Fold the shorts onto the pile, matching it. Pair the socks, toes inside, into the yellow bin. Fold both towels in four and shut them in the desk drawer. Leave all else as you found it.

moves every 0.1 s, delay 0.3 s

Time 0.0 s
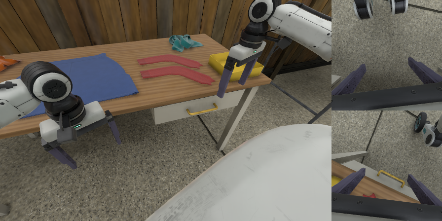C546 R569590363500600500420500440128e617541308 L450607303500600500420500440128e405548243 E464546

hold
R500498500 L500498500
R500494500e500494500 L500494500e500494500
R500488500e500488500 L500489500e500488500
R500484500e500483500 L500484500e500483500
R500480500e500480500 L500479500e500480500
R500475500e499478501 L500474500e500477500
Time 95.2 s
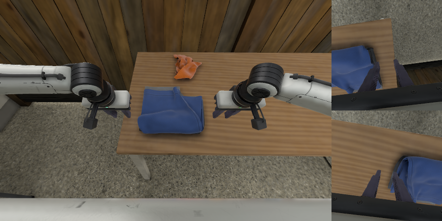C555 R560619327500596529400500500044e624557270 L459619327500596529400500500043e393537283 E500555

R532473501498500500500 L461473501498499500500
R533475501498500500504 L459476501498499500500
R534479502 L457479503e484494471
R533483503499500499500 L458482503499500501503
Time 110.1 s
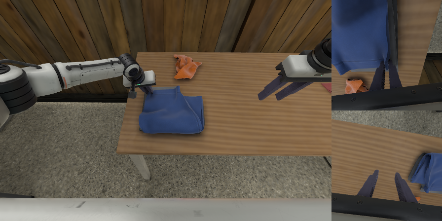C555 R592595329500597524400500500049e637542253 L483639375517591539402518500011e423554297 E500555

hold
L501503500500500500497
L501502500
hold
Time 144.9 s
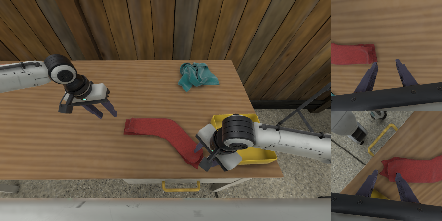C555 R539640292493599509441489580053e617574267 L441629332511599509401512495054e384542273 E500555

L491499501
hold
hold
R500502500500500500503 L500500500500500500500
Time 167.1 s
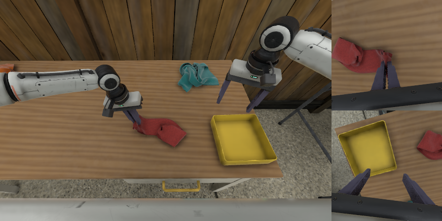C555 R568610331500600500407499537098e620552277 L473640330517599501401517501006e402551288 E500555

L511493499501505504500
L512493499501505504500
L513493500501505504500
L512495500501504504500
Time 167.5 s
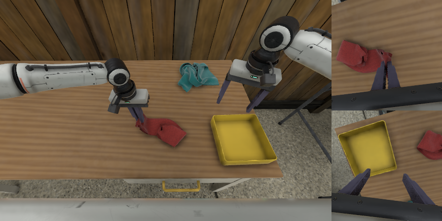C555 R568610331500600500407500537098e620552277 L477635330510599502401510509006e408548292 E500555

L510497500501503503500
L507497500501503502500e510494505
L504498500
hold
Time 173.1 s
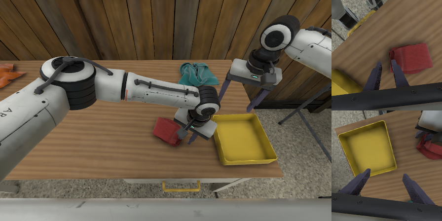C555 R568610331500600500407499537098e620551277 L524639309492600505415490552030e458551299 E500555

L476467505501488498500
L465475507501488497500e459484503
L458481507500489498503e455484501
L456486507500490498500
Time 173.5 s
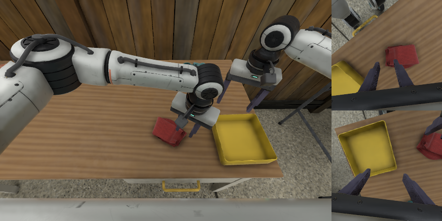C555 R568610331499600500407499537098e620551277 L520622310493600506411491544042e453543301 E500555

R500500500 L455489508501492499500
L453490509501493499500
L453493508500493499500
L453494508500494499500
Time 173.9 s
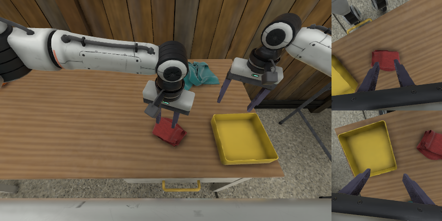C555 R568609331500600500407499537098e620551277 L502612313496600507404494529045e433535301 E500555

L453495508500494500503e460494482
L453496508500494500500e463494480
L453497508500495500500e463496477
L452497508500495499500
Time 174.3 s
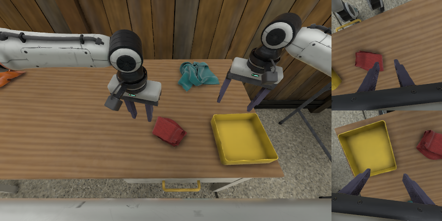C555 R568609331499600500407499537098e620551277 L481609317498600508402496519045e412534295 E500555

L453496509501495499500
L453497509501495500500
L453498508500496500500
L453499508500496500500
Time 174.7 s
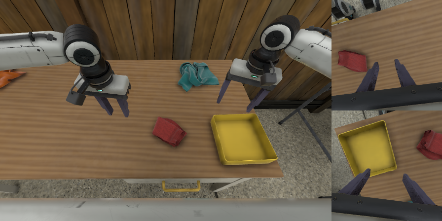C555 R568610331500600500407499537098e620551277 L460608321499600508401498511048e395533284 E500555

L452499509501495500500e479499473
L452499509501495499500e482499474
L454500508500496499500e486500477
L463501506500497500500e491500484
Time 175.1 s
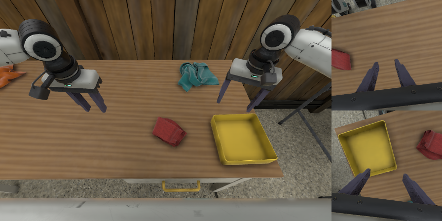C555 R568610331499600500407499537098e620552277 L438607324499600509400499504048e383534272 E500555

L474499505
L487499503
L496500501500499500500
hold
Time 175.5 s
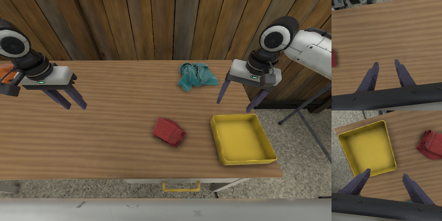C555 R568610331500600500407499537098e620552277 L420608327500600510400500499048e376534261 E500555

hold
R496500499500496500503
R492500499500492500506
R487501499500489500500
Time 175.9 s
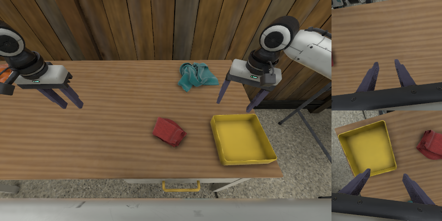C555 R568610331500600500407499537098e620552277 L418608328500600510400500498048e375534260 E500555

R483501498500486500509
R481501498500485500500
R480502498500484500500
R480502497500484500500
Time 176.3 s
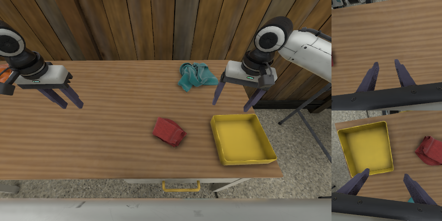C555 R565611331499600500404499527104e619552279 L418608328500600510400500498048e375534260 E500555

R480502497500485500505
R479503498500485500500
R479504497500484500500
R478505497500484500500
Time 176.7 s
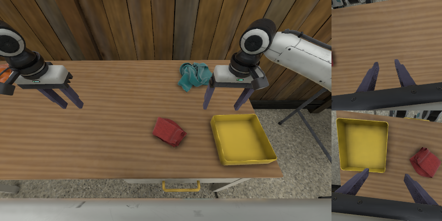C555 R555611329500600500400500500112e614553282 L418608328500600510400500498048e375534260 E500555

R478505497500485500505
R478505497500485500500
R477506497500485500503
R477506497500485500500
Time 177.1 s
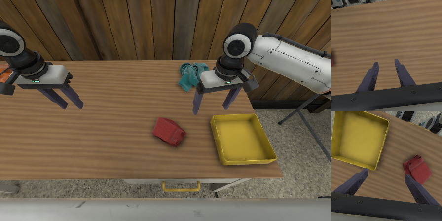C555 R545613328500600500403500476117e608554287 L418608328500600510400500498048e375534260 E500555

R477507497500484501503
R476508497500484501500
R476508496500485500500
R476508496501485500500
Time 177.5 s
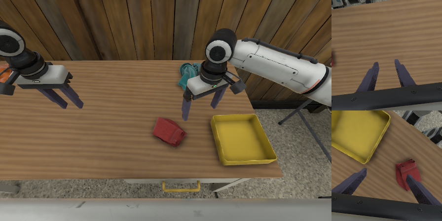C555 R535616327500600500411500454123e601556290 L418608328500600510400500498048e375534260 E500555

R475509497501485500505e483501507
R475511497500485500500e479501508
R474514497500485500500e479504506
R473524496500486501500
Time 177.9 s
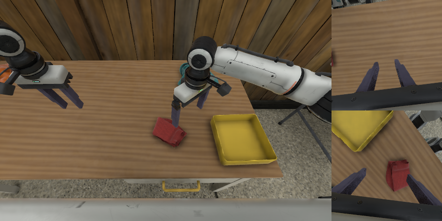C555 R526619325500600500423500436123e594558294 L418608328500600510400500498048e375534260 E500555

R474532496500489500500
R479529497500492500500
R486521498501494501500
R494511499
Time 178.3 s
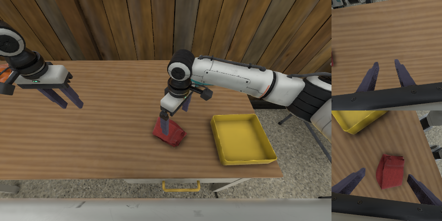C555 R513629324500600500442500419128e584560296 L418607328500600510400500498048e375534260 E500555

R498504499
hold
hold
R501503500
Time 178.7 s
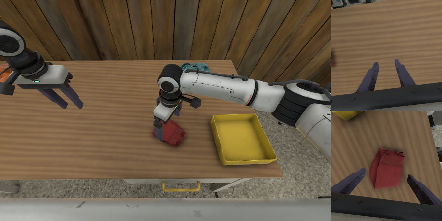C555 R507636323500600500448500415128e578564296 L418607328500600510400500498048e375534260 E500555

R501506500
R500510500
R499514500
R500515500
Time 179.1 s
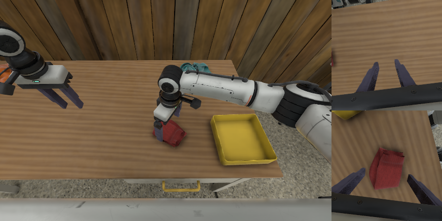C555 R507637323500600500448500415128e578565296 L418608328500600510400500498048e375534260 E500555

R500514500500500499500
R500515500
R500515500
R500511500
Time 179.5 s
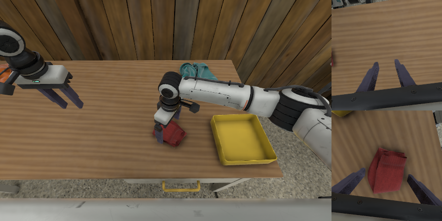C555 R507642323500600500448500415128e577567295 L418608328500600510400500498048e375534260 E500555

R500507500
R499504500
hold
hold
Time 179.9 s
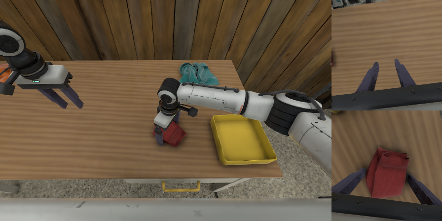C555 R507649323501600500448500415128e576570294 L418607328500600510400500498048e375534260 E500555

hold
R500501499499501500497
R500501498499501501500
R500501498
hold
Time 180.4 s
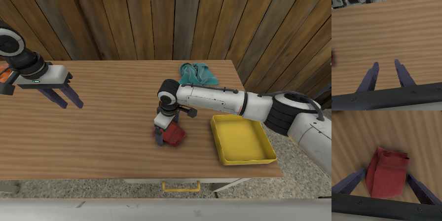C555 R507650323501600500447500415128e575570294 L418607328500600510400500498048e375534260 E500555

R500501499500500500497
hold
R500501500499500500497
R500501500
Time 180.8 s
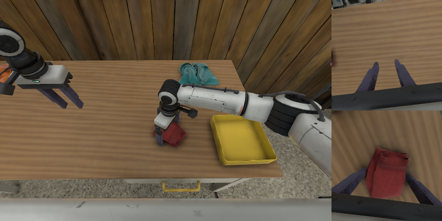C555 R507650322500600500447500415122e576571294 L418607328500600510400500498048e375534260 E500555

R500501500500500500497
L500500500
R500501499499500500497
hold
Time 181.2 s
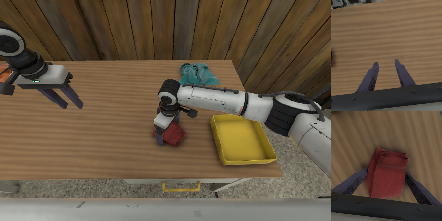C555 R507650322500600500447500415116e576571294 L418608328500600510400500498048e375534260 E500555

R500501500499500500497
hold
hold
R499501500500500501497
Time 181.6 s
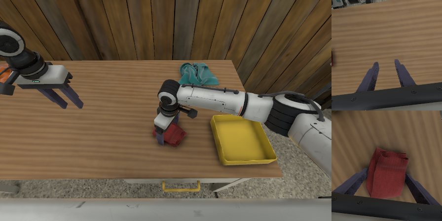C555 R507650322500600500447500415110e576571294 L418607328500600510400500498048e375534260 E500555

R499501499
R500501499499500500497
hold
R500501500499500500497
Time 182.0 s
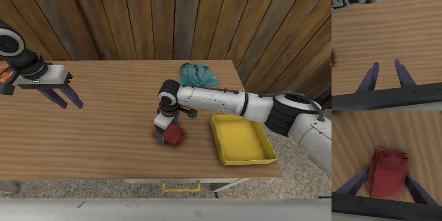C555 R507650322500600500447500415108e576571294 L418607328500600510400500498048e375534260 E500555

hold
R500501499500500500497
hold
R500501500
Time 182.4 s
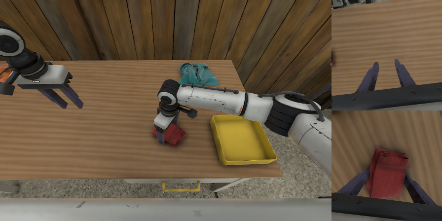C555 R507650322500600500447500415102e576571294 L418607328500600510400500498048e375534260 E500555

hold
R500501500499500500497
hold
R499501499499500501497
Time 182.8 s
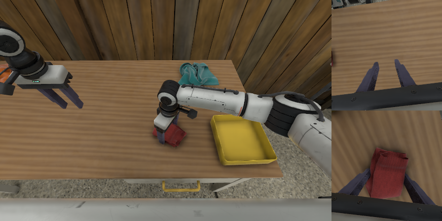C555 R507650322500600500447500415099e576571294 L418607328500600510400500498048e375534260 E500555

hold
R500501499500500500497
hold
R500501500499500500497
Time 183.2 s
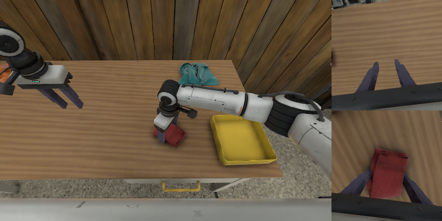C555 R507650322500600500447500415093e576571294 L418607328500600510400500498048e375534260 E500555

hold
R500501500499500500497
R499501499
R499501499500500501497
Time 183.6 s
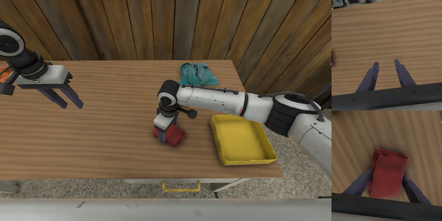C555 R507650322500600500447500415087e576571294 L418607328500600510400500498048e375534260 E500555

hold
R500501500499500500497
hold
hold
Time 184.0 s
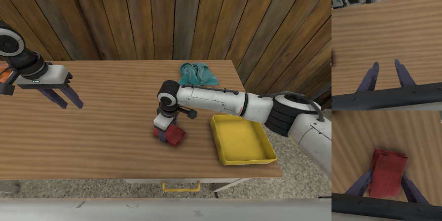C555 R507650322500600500447500415081e576571294 L418607328500600510400500498048e375534260 E500555

hold
R500501500500500500497
R500501499
R500501499500500500497
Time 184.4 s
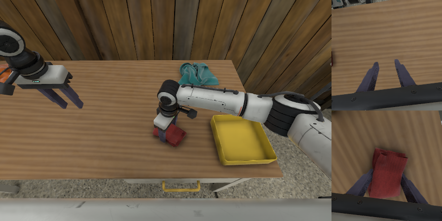C555 R507650322500600500447500415079e575571294 L418607328500600510400500498048e375534260 E500555

hold
R500501500499500500497
hold
R500501500500500501497
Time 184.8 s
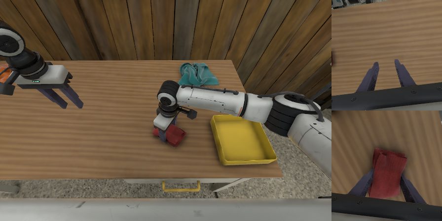C555 R507650321500600500447500415073e576571294 L418607328500600510400500498048e375534260 E500555

hold
R500501500499500500497
R499501499
R499501499500500500497
